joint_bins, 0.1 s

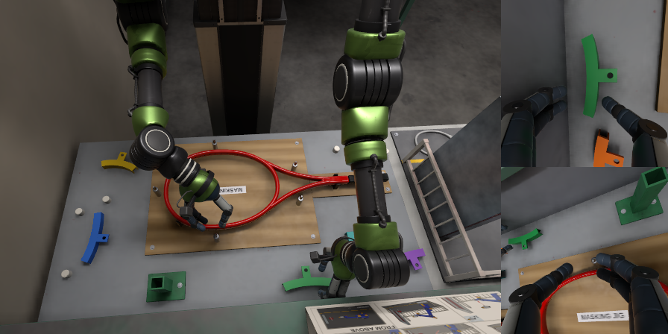R joints -5 -22 106 56 -58 75, 422 -99 141, 44 16 -88, -13 -96 -24, 31, tips 0 -25 145, 12 24 147, -12 24 147. L joints 0 21 51 6 -96 -12, 563 176 54, 28 -22 -93, -95 10 -31, 48, tips 0 33 146, 12 -32 147, -12 -32 147. Torso joints 845. Base. Camera 629 -35 825, -46 5 -89, 7 100 2

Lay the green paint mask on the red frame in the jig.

128 128 128 128 128 128 65 128 128 128 128 128 128 128 128 128 128 133 115 128 137 127 76 128 128 128 128 129 128 128 129 128 128 128 128 128
